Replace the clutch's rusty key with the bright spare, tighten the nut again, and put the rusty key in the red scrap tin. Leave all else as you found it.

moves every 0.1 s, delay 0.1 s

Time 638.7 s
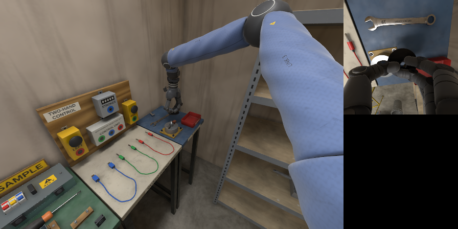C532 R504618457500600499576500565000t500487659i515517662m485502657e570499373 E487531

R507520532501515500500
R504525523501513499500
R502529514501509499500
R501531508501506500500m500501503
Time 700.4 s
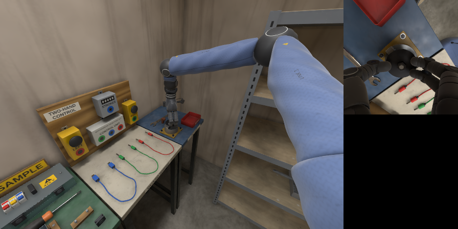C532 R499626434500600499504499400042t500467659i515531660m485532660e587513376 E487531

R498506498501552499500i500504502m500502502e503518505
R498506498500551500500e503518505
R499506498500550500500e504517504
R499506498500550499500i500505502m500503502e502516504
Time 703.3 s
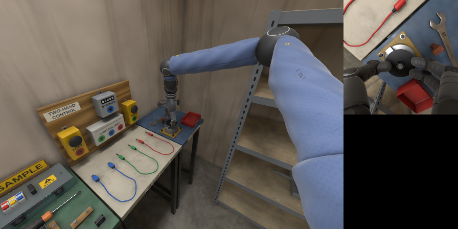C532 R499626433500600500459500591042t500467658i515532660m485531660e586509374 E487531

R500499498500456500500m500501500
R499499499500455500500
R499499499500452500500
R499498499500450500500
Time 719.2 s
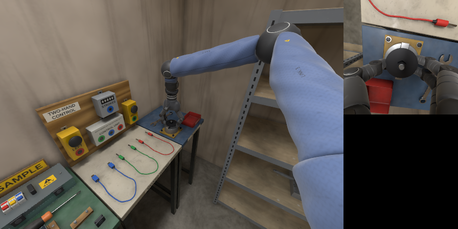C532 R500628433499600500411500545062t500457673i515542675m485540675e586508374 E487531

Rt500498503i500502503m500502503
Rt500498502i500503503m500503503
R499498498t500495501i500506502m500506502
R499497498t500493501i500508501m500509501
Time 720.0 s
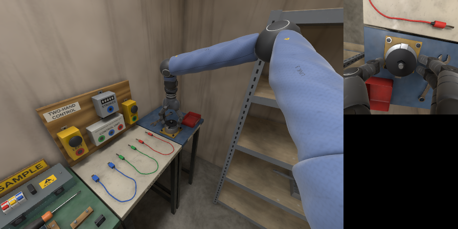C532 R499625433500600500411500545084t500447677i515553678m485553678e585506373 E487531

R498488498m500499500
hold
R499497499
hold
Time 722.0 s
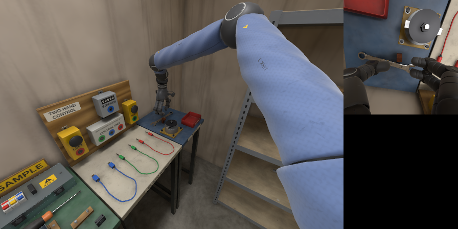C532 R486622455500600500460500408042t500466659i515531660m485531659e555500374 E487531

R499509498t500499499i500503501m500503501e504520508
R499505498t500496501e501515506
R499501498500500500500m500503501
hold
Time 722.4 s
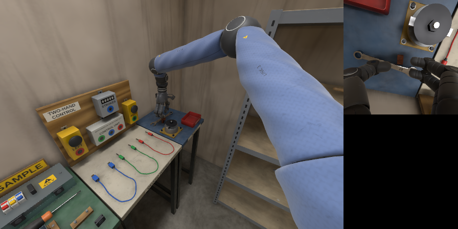C532 R485626455500600500461500408042t500467659i515531660m485531660e557505376 E487531

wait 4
R500499499
hold
hold
R500498498
hold
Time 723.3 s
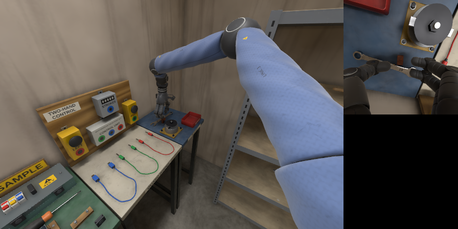C532 R486626455500600500461500408043t500466659i515532660m485532660e557505376 E487531

Rt500506500i500496501m500496500
R499501499t500507500m500495500
R499504499i500495500m500495500e499514506
R498509499t500504500i500495500m500495500e502521508
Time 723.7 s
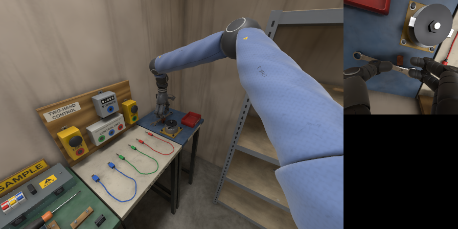C532 R486627455500600500461500408033t500472659i515528660m485528660e557506376 E487531

R499512499i500495500m500495500e501520507
R499514498i500495500m500495500
R499514498t500502500i500495500m500495500
R499511498t500503500i500495500m500495500
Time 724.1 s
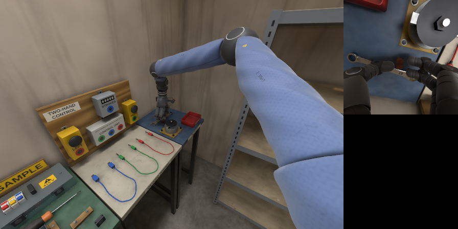C532 R485633455500600500461500408025t500474659i515522660m485522660e558512378 E487531

R499508499t500504500i500495500m500495500e500516505
R500505499t500504500i500495500m500495500e501517506
R500503499t500504500i500495500m500495500e501515505
Rt500504499i500495500m500495500
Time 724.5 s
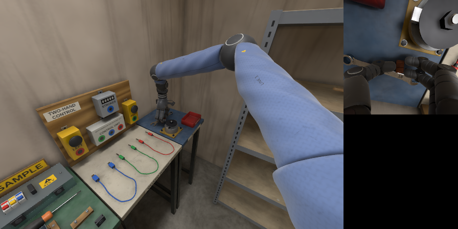C532 R485637455500600500461500408016t500478659i515517660m485516660e560517380 E487531

Rt500500499i500499500m500499500
R499499498t500506496i500495497m500496497
Rt500512492i500490494m500491494
Rt500517490i500486492m500487493
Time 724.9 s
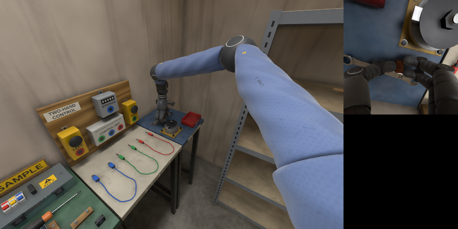C532 R485637455500600500461500408013t500480658i515515660m485515659e560517380 E487531

Ri500487493
Rt500517492i500486493m500486494
hold
R500496499t500516491m500486493
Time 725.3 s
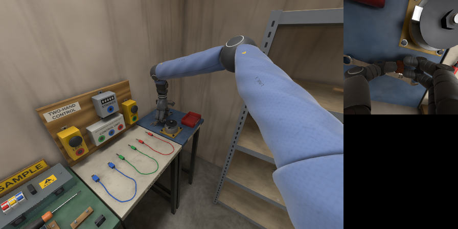C532 R485637455500600500461500408011t500481658i515515660m485515660e560517380 E487531

R500493499i500485492
R499487499
R499481498
R501476499
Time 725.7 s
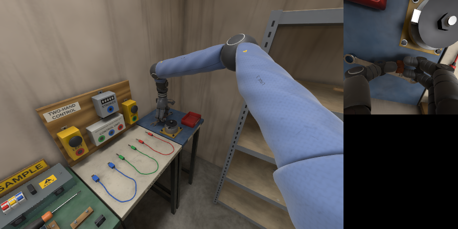C532 R486633455500600500461500408011t500481658i515515660m485515660e560515379 E487531

R506473500
R513476501
R521482501
R530489502
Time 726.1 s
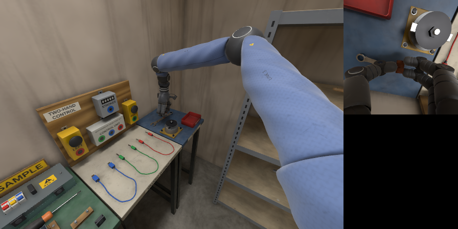C532 R491624456500600500461500408011t500481658i515515660m485515660e565510377 E487531

R538495503499501500500e523498497
R541499503
R542499504
R542499504
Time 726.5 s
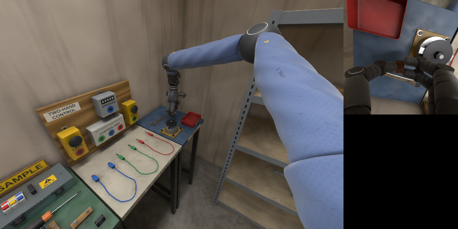C532 R508623458500600499461499408011t500481658i515515660m485515660e576508376 E487531

R542499503
R542500503
R541500503e522503496
R536500503e518501495
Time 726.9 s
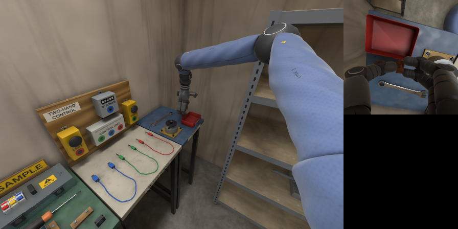C532 R526624460500600499461499408011t500481658i515515660m485515660e588508373 E487531

R530499503
R522498502
R514498501
R506498499
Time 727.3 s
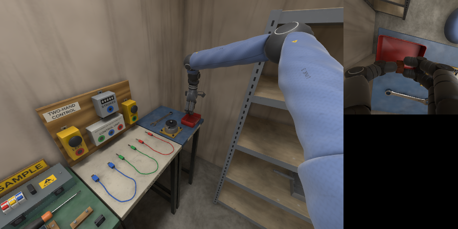C532 R536624461500600499461499408011t500481658i515515660m485515660e594508372 E487531

hold
hold
hold
R499501499
R499505500501500500500
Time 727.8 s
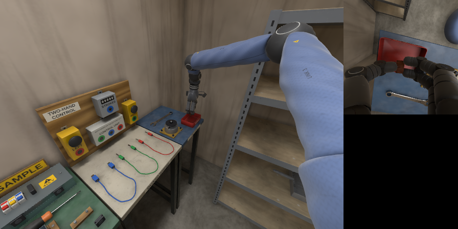C532 R537624461500600500461500408011t500481658i515515660m485515660e594508372 E487531

R498510500
R498514499
R499516499
R499517499
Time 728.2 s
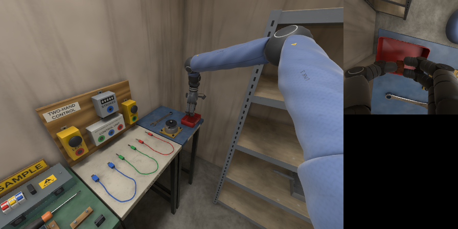C532 R536630462500600500461500408011t500481658i515515660m485515660e594512373 E487531

R499513499
R499508499e500514505
R500503499e502514504
R500501498e501513504
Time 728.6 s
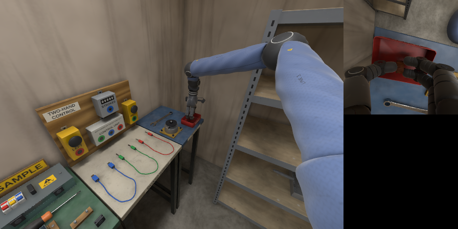C532 R536635462500600500461500408011t500481658i515515660m485515660e595516374 E487531

R499499498e499509503
hold
hold
Rt500515492i500485491m500485491
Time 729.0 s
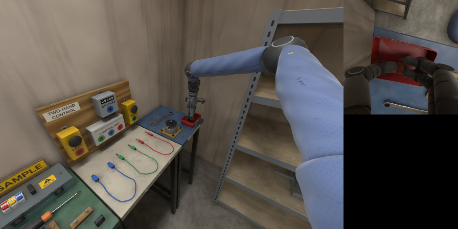C532 R536636462500600500461500408011t500481658i515515660m485515660e596517374 E487531

R499499499t500512494i500488494m500489494
Rt500504498i500496498m500496498
R500500499t500499500i500501500m500501500
Rt500498500i500502500m500502500
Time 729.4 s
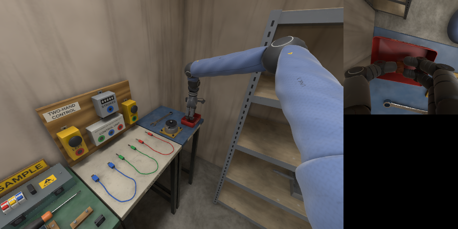C532 R536636462500600500461500408013t500480658i515516660m485515660e596518375 E487531

Rt500497500i500504500m500503500
Rt500496500i500504500m500504500
R499498498t500492500i500509500m500510500
R499495498t500495500i500507500m500508500
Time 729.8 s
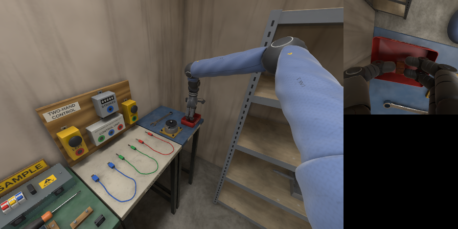C532 R536636462500600500461500408023t500475658i515521660m485520660e596518374 E487531

R499491498t500498500
R499485499
R499479499
R499470499
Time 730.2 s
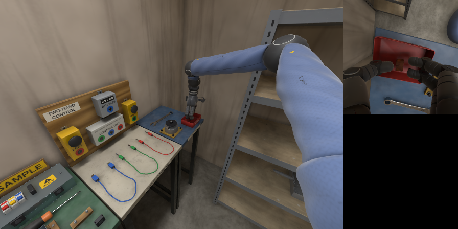C532 R536631462500600500461500408030t500473658i515525660m485525660e596515374 E487531

R499461498
R499453498
R499448499e490476494
R499451499
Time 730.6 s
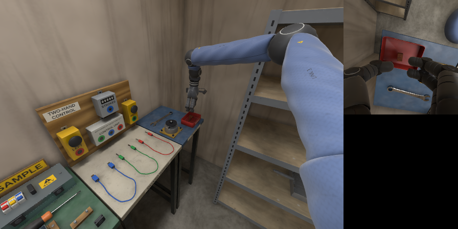C532 R536613462500600501461500408030t500473658i515526660m485525660e595506370 E487531

R499457499
R500469499
R499480499
R499490499
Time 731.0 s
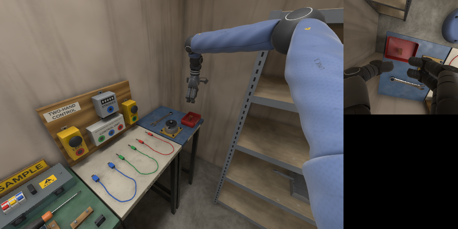C532 R536600462500600500461500408030t500473658i515526660m485525660e593499368 E487531

hold
R499498498
hold
hold
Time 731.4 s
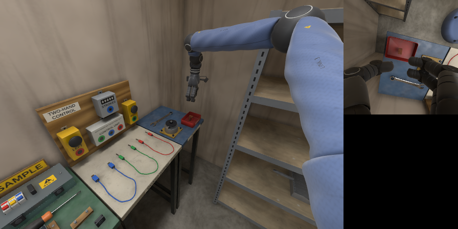C532 R536599462500600500461500408030t500473658i515526660m485525660e593499368 E487531

hold
hold
hold
hold
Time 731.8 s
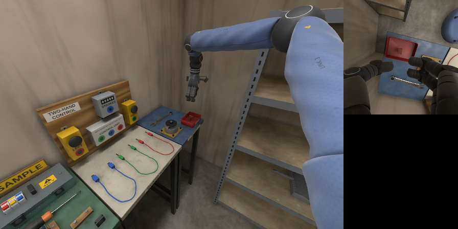C532 R536599462500600500461500408030t500473658i515526660m485525660e593499368 E487531

hold
hold
hold
hold
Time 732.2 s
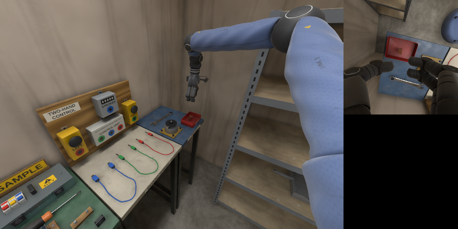C532 R536599462500600500461500408030t500473658i515526660m485525660e593499368 E487531

done
